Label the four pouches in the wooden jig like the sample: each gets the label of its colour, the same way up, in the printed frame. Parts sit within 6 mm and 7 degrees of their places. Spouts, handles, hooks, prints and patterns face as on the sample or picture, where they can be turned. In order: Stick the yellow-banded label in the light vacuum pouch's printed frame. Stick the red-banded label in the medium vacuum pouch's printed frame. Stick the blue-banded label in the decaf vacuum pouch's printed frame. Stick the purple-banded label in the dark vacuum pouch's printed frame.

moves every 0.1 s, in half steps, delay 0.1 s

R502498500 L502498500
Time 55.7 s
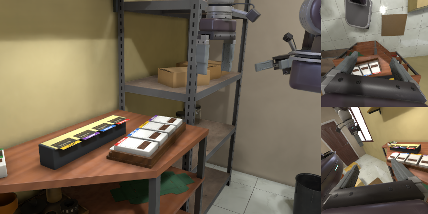C516 R593527484413514453456521588094e649451502 L535526426501600500425501434094e574412415

B502504494
B506514482
R498500498 B510523472
B510522473
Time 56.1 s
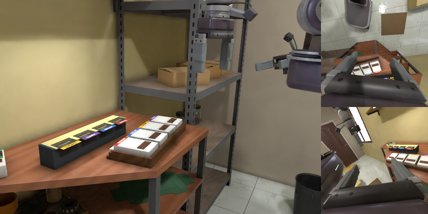C516 R593527485411514456459521589094e648451501 L532525429500600500423500436094e571412415

B505512486
hold
hold
L518492502
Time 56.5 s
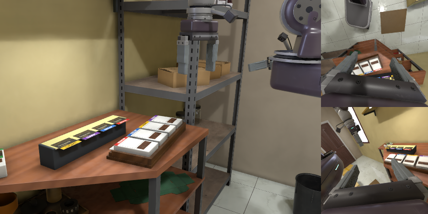C516 R588527484410515459463521590094e646451499 L526526431501600500421501439094e565411417

hold
hold
hold
hold
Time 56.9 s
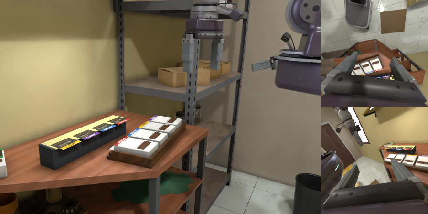C516 R589527484410514459463521590094e646451499 L526526431501600500421501439094e565412417

L504498500
hold
hold
L494500499500496502500
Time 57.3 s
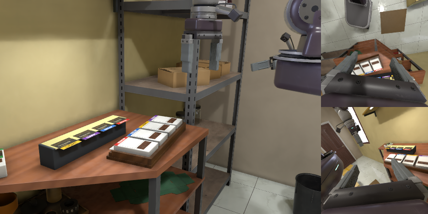C516 R589527484410514459463521590094e646451499 L526526431501600500421501439094e565412417

L476504500500490504500
L456510502501480508500
L433516504503468514500
L411522505504456520500
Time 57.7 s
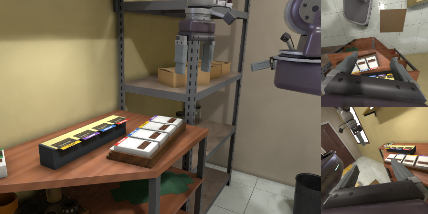C516 R589527484410514459463521590094e646451499 L519528431496600500428497431094e562413417

L395526506508448525500
L379532506513442527500
L369538507521436528500e418544512
L363544507527432529500e413552508
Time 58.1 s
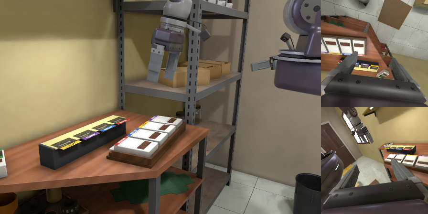C516 R589527484410514459463521590094e646451499 L492536432477597503468495405094e544421421

L363550507535430530500e415562504
L369554507543430528500e416572498
L379554506548432525500e422578492
L391556507554438519500e431584487
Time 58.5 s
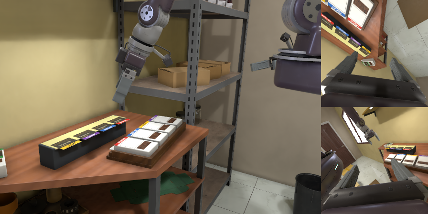C516 R589527484410515459463521590094e646451499 L467547433458590510512517402094e529432421

L407556505557444516500
L423554507559448512500
L439550508558456508500
L455546508554462503500
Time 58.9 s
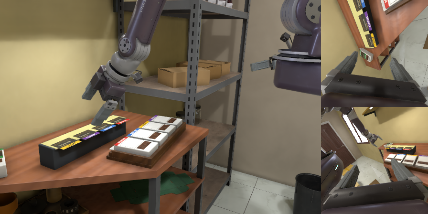C516 R589527484410515459463521590094e646451499 L448560434443578524545555430094e515450418

L469538505546470501500
L481530504538478500500
L490520503530484499500
L496510502518490500500
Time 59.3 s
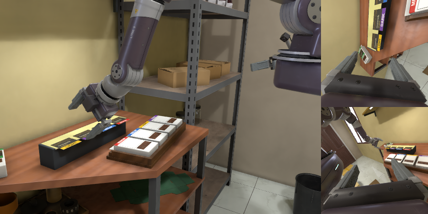C516 R589527484410515459463521590094e646451499 L441569435437569535557572461094e509464415

L500504502508496501500
hold
hold
hold
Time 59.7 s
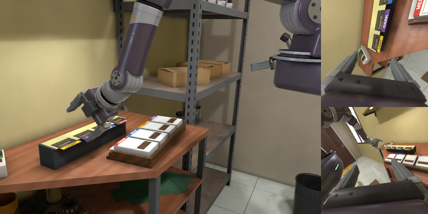C516 R589527484410515459463521590094e646451499 L441570436436567537558574467094e508467414

hold
hold
L504494498
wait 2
L502500500500500500460
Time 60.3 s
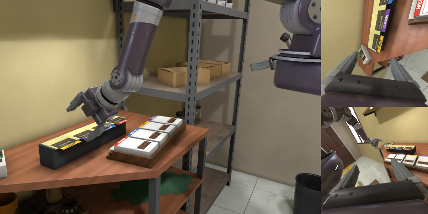C516 R589527484410515459463521590094e646451499 L441569435435567537558574467094e508467414

L494512501500500500460
L481530504502500502460
L467554507502500504460
L457570508502502504500
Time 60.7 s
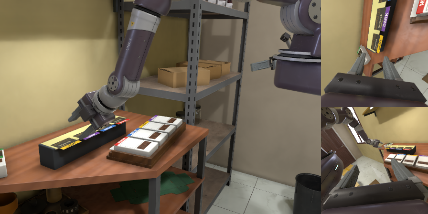C516 R589527484410515459463521590094e646451499 L436576436435566537557575467021e506475414

L463562508
L473540505502500502500
L488518501
hold
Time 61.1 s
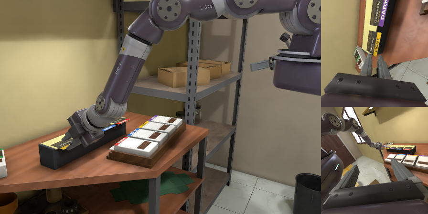C516 R588527484410515459463521590094e646451499 L430587438435565539556576467019e505488414

L502496500500500502500
L502498500
L500500502
L491510507
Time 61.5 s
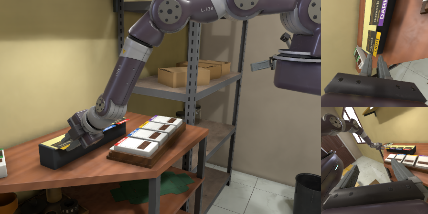C516 R589527484410514459463521590094e646451499 L430587437434565539556576467019e505489414

L483520514500498502500
L478522516
L481516512
L489502507
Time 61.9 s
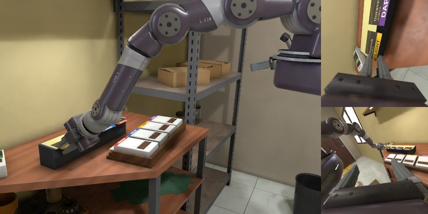C516 R589527484410515459463521590094e646451499 L425592441434564538556577468019e505498416

L496488504
L502484500
L504490498
L504492498
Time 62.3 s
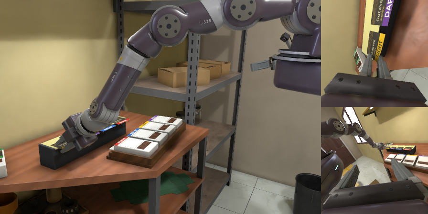C516 R589527484410514459463521590094e646451499 L425590441434564538556577468019e505497416

hold
hold
L502498500500500500482
hold
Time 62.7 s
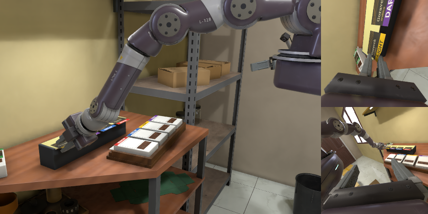C516 R589527484410515459463521590094e646451499 L425590441433564538556577468018e505496416

hold
hold
hold
L502494500493500505500
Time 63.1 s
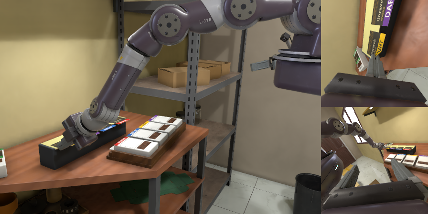C516 R589527484410515459463521590094e646451499 L425590441434564538556577468000e505496416

L504492500489500509500
L504488500489500507500
L504484500
hold
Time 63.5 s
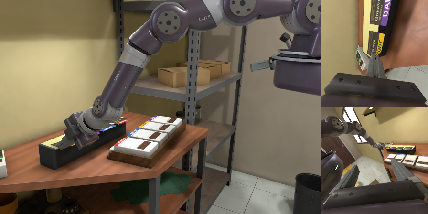C516 R588527484410515459463521590094e646451499 L425590441431564533553576462000e505495418

L504484500
L506496499500500500500
hold
L502500500
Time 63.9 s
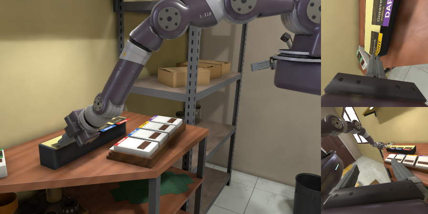C516 R589527484410514459463521590094e646451499 L425588441431564533552576462000e505493418

L504498498
L517484492504500498500
L531468487509500495500
L550460501511498493500
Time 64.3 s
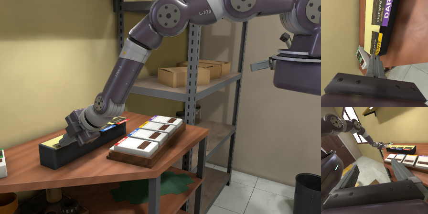C516 R589527484410515459463521590094e646451499 L427586440431564534553576464000e505491418

L566466521511498493500
L576480548507498495500
L578496570502496496500
L577502580500496496500
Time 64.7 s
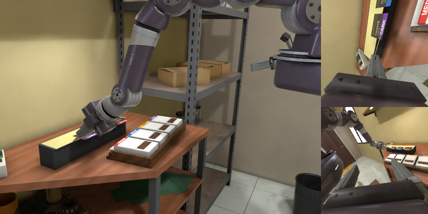C516 R589527484410514459463521590094e646451499 L442581449433565536558576470000e508478424

L577504578498496496500
L577502576498496498500
L579502578500496498500
L579502578500496498500
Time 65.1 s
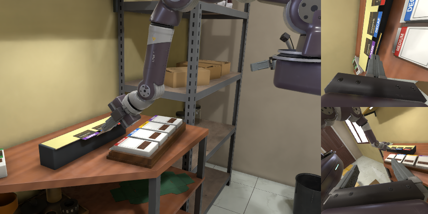C516 R589527484410515459463521590094e646451499 L458582466434567533560574471000e514475440

L577504576498496498500
L577504578498496498500
L577504578500496496500
L575502576500496496500
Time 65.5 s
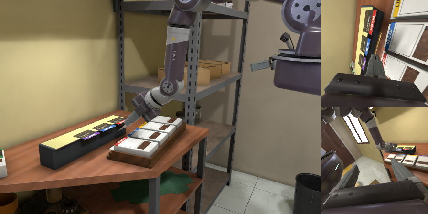C516 R589527484410514459463521590094e646451499 L472583480434568530562573472000e522475453

L577502576498496498500
L577502576498496498500
L571508571498496496500
L553522551497498490500
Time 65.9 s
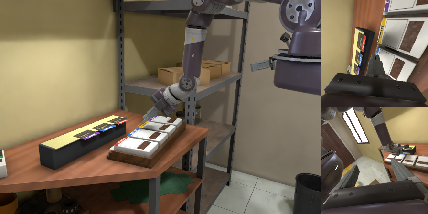C516 R589527484410514459463521590094e646451499 L488584497434570527565571473000e536475468

L535536530496498483500
L521538510494500483500
L512528497495502487500
L507514495
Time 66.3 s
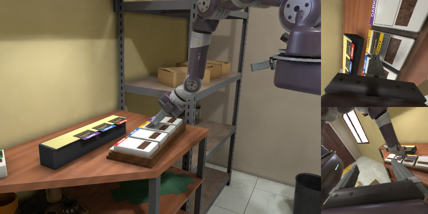C516 R589527485410514459463521590094e646451499 L495591503441577524572563472000e541479474

L502502496500500498500
hold
hold
hold
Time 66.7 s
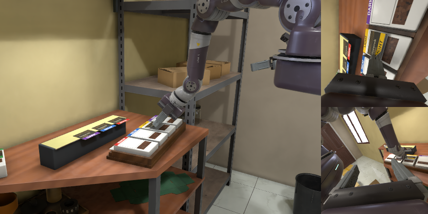C516 R589527484410514459463521590094e646451499 L496592503443579524573562471000e541479473

hold
L500498498
L498500498
hold
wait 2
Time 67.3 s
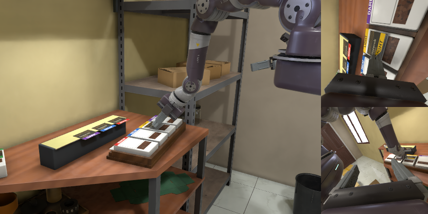C516 R589527484410514459463521590094e646451499 L495593503443579524573562471000e541480473

L500502498498500498500
L500506500498500496500
L496510500498500496500
L494512501
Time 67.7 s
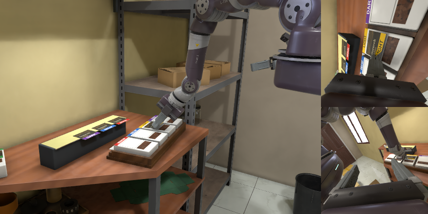C516 R589527484410514459463521590094e646451499 L495594503444580523574560471000e540480473

L496508500
hold
hold
hold
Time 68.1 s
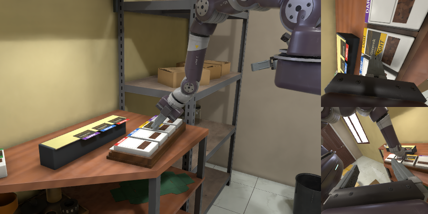C516 R589527484410514459463521590094e646451499 L494595503445580522574560470000e540482473

L500498500
L502492500
L502490500
hold
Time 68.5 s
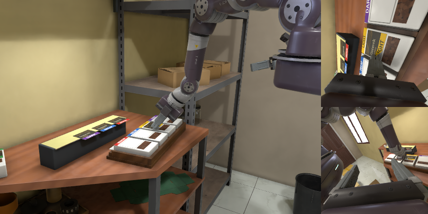C516 R589527485410514459463521590094e646451499 L494595503445581522575559470000e540481473

hold
L502494498
hold
hold
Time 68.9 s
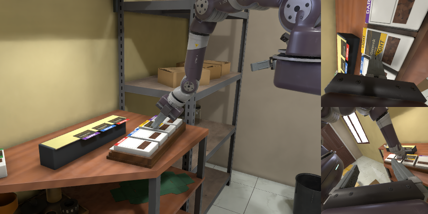C516 R589527484410514459463521590094e646451499 L495594503445581522575559470000e540480473

L500500500
L500502500502500502510
L502500498
hold
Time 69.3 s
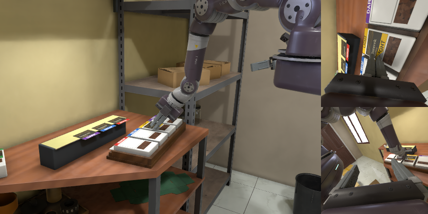C516 R589527484410514459463521590094e646451499 L494594503444580523574560471010e540481473

hold
hold
L509490495
L513482493
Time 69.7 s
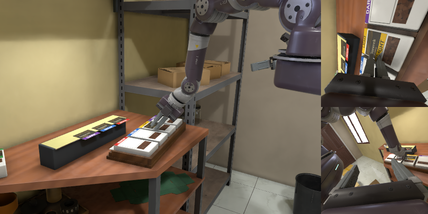C516 R589527484410514459463521590094e646451499 L495594503444580523574560471010e540480473

L509482495
L500490498
L490504503498500500500
L481512508
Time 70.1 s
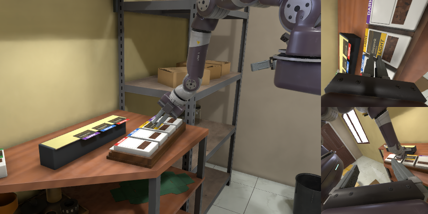C516 R589527484410514459463521590094e646451499 L496592502444580523574560471010e541478473

L487516507
L496514502
hold
hold
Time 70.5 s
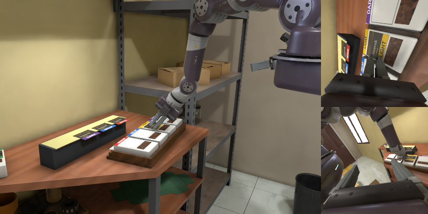C516 R589527484410514459463521590094e646451499 L493595504444580522574560470010e540481473

hold
L498488500500500502500
L492472499502500504508
L474458495505502511500
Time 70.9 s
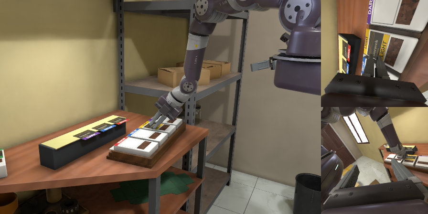C516 R589527485410514459463521590094e646451499 L493593504444580522574561470010e540481473

L453456489507506515500
L431472485509510515500
L417492482509512515500
L416502480507512515500
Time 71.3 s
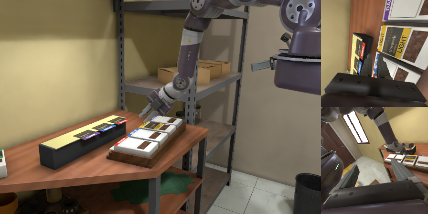C516 R589527484410514459463521590094e646451499 L481586502437572529566569470018e535478469

L420502480507510513500
L439498484505508511500
L461498488503506508500
L483498492
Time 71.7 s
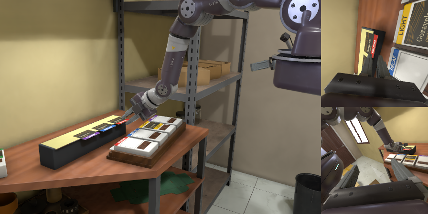C516 R589527484410515459463521590094e646451499 L466587498434566536557575468018e526484461

hold
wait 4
L502498500
hold
hold
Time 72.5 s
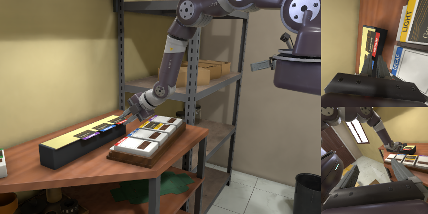C516 R589527484410514459463521590094e646451499 L464587498433565537556576468018e525485459

hold
L487510505502500500500
L475520514502498500500
L473524513
L479516512
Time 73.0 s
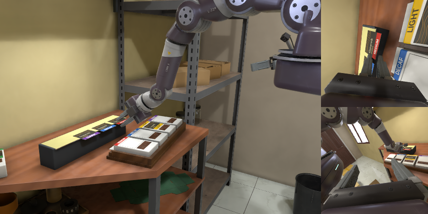C516 R589527484410514459463521590094e646451499 L461590500433565537556576469018e524489459

L487502507
L496488504
L500486500
L504488498
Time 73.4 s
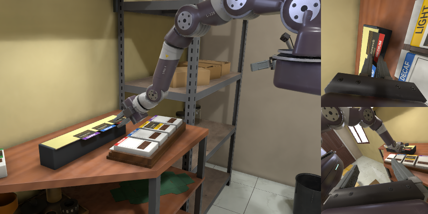C516 R589527484410514459463521590094e646451499 L458591501433564537557576469018e524492459

hold
hold
hold
L500498498500500500482
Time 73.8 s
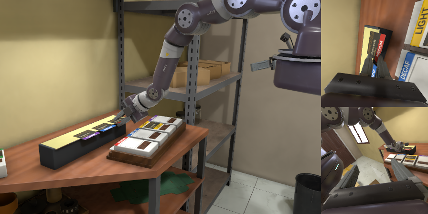C516 R589527484410514459463521590094e646451499 L458590501433564537556576469018e524491459

hold
L502498498
hold
L502496500498498502500
